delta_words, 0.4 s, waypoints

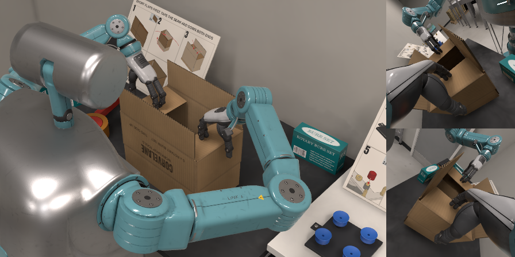R 60 989 1136, -1 100 0, -66 0 75, 83, tips 15 -2 124, 21 96 125, 4 95 125. L -140 987 1336, 1 100 -1, -76 1 65, 83, tips 15 2 124, 21 -96 125, 5 -95 125. Base. Camera 1984, 0 64 77, 100 0 0

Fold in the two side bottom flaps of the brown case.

R right 26 down 52 near 25 tipaway 0 open 1t500501500i500500500m500501500 L left 26 down 53 away 25 tipaway 0 open 1t500501500i500500500m499499501
